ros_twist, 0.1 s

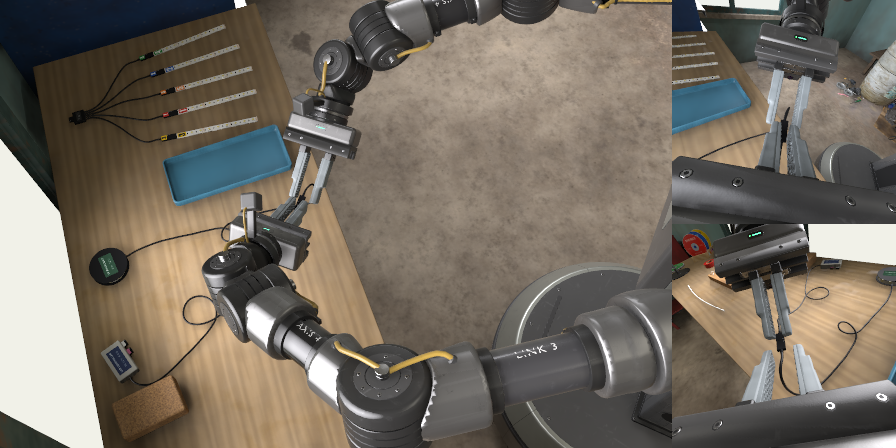R 639 204 88, -7 86 -51, 100 7 -2, 24. L 636 240 103, 6 -87 -49, -100 -7 0, 9. Camera 281 689 1145, 24 -38 -89, -89 -45 -5

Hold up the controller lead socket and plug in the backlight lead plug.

right_twist: {linear: {x: 0.000, y: 0.000, z: 0.000}, angular: {x: 0.00, y: 0.00, z: 0.00}}
right_gripper: {position: 0.034}
left_twist: {linear: {x: 0.000, y: 0.000, z: 0.000}, angular: {x: 0.00, y: 0.00, z: 0.00}}
left_gripper: {position: 0.000}
